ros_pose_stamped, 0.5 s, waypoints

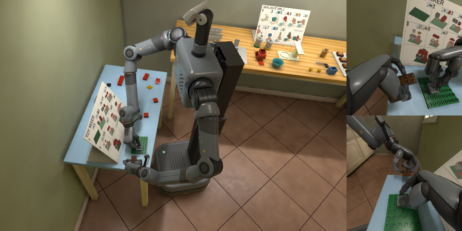R 370 108 50, -48 26 -84, 54 84 -5, 0, tips 14 35 124, 24 57 125, 6 44 75, -13 40 67. L 407 203 47, -17 -73 -67, -99 10 14, 14, tips 17 -24 108, 26 -66 110, 6 -45 64, -14 -43 57. Base. Camera 400 868 1328, -18 -59 -79, -98 20 7
right_pose: {position: {x: 0.3702, y: 0.1077, z: 0.0495}, orientation: {x: -0.278, y: -0.918, z: -0.058, w: 0.278}}
right_gripper: {position: 0.0000}
right_thumb: {thumb_x: 0.0145, thumb_y: 0.0350, thumb_z: 0.1236}
right_index: {index_x: 0.0243, index_y: 0.0566, index_z: 0.1249}
right_middle: {middle_x: 0.0056, middle_y: 0.0437, middle_z: 0.0752}
right_ring: {ring_x: -0.0131, ring_y: 0.0403, ring_z: 0.0669}
left_pose: {position: {x: 0.4070, y: 0.2033, z: 0.0466}, orientation: {x: 0.632, y: -0.659, z: 0.224, w: 0.341}}
left_gripper: {position: 0.0142}
left_thumb: {thumb_x: 0.0175, thumb_y: -0.0244, thumb_z: 0.1083}
left_index: {index_x: 0.0256, index_y: -0.0657, index_z: 0.1096}
left_middle: {middle_x: 0.0056, middle_y: -0.0445, middle_z: 0.0642}
left_ring: {ring_x: -0.0135, ring_y: -0.0427, ring_z: 0.0572}
base: {forward: 0.0000, left: 0.0000, turn_left: 0.000}

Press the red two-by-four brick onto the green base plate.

right_pose: {position: {x: 0.3333, y: -0.0667, z: 0.0672}, orientation: {x: -0.473, y: -0.833, z: -0.117, w: 0.264}}
right_gripper: {position: 0.0267}
right_thumb: {thumb_x: 0.0167, thumb_y: 0.0157, thumb_z: 0.1237}
right_index: {index_x: 0.0258, index_y: 0.0764, index_z: 0.1249}
right_middle: {middle_x: 0.0056, middle_y: 0.0438, middle_z: 0.0749}
right_ring: {ring_x: -0.0132, ring_y: 0.0403, ring_z: 0.0664}
left_pose: {position: {x: 0.4071, y: 0.2032, z: 0.0463}, orientation: {x: 0.632, y: -0.659, z: 0.224, w: 0.341}}
left_gripper: {position: 0.0002}
left_thumb: {thumb_x: 0.0182, thumb_y: -0.0275, thumb_z: 0.1062}
left_index: {index_x: 0.0245, index_y: -0.0595, index_z: 0.1066}
left_middle: {middle_x: 0.0056, middle_y: -0.0445, middle_z: 0.0643}
left_ring: {ring_x: -0.0135, ring_y: -0.0430, ring_z: 0.0565}
